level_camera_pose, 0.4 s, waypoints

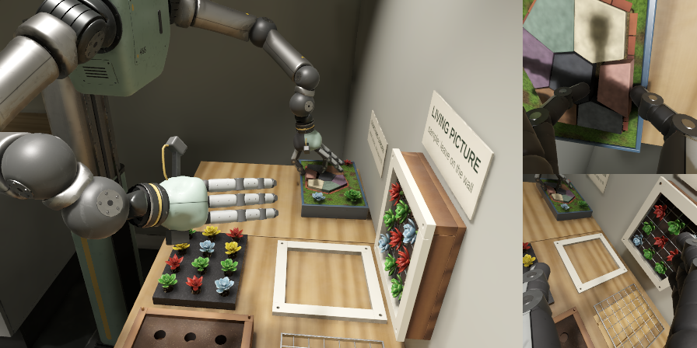R -41 366 559, 68 37 64, 73 -42 -54, 126, tips 0 -75 145, 23 74 147, 0 74 147, -23 74 147. L 176 650 1183, 20 98 -3, -96 20 18, 43, tips 0 31 145, 23 -96 135, 0 -29 147, -23 -97 134. Base. Camera 721, 1 49 87, 100 -1 0
R490592390568537564573458446126t500500500i500500500m500500500r500500500 L544663546520598497404520518043t500500500i500500500m500500500r500500500 B500500500

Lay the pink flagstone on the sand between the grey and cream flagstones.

R490591390568537564573458446126 L547662546520598497404520518043i500499499r500498499
